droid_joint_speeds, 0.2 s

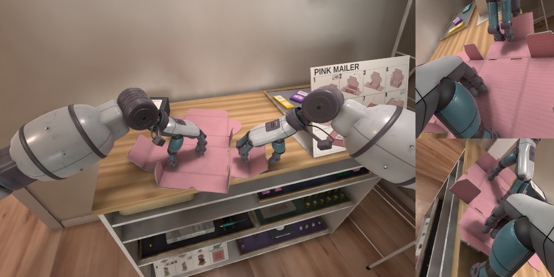R joints 81 53 -52 110 85 -67 -39, 683 -166 35, 16 -2 -99, 15 99 0, 64, tips 21 16 153, 30 100 155, 6 100 154. L joints 87 45 -62 110 66 -64 6, 704 68 23, 1 0 -100, -60 80 0, 81, tips 21 -7 154, 30 -108 155, 6 -109 154. Torso joints 413. Base. Head 0 41. Camera 225 0 513, 76 0 -65, 0 -100 0

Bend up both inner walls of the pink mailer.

[-0.01, -0.02, -0.01, 0.01, -0.03, 0.01, 0.02, 0.48, 0.005, 0.009, 0.000, 0.000, -0.007, 0.000, 0.000, -0.006, 0.000, 0.00, 0.00, 0.00, 0.00, 0.00, 0.00, 0.00, 0.25, 0.000, 0.000, 0.000, 0.000, -0.005, -0.001, 0.000, 0.000, 0.000, 0.000, 0.000, 0.000, 0.00, 0.00, 0.00]
